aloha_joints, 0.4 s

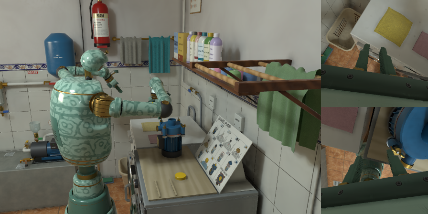R joints 86 23 -71 100 135 -135 -64, 452 -80 236, 0 0 -100, 16 -99 0, 52. L joints 47 106 -38 123 104 -60 -139, 432 457 297, 61 -4 -79, -6 -100 1, 22. Torso joints 373. Base. Camera -394 -1540 797, 49 82 -28, 86 -52 0
[0.815, 1.844, -0.666, 2.138, 1.816, -1.054, -2.432, 0.20, 1.505, 0.403, -1.239, 1.737, 2.355, -2.364, -1.118, 0.47, 0.373, 0.000, 0.000, 0.000]

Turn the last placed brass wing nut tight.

[0.815, 1.844, -0.663, 2.139, 1.817, -1.057, -2.430, 0.20, 1.474, 0.446, -1.187, 1.701, 2.350, -2.409, -1.183, 0.47, 0.373, 0.000, 0.000, 0.000]
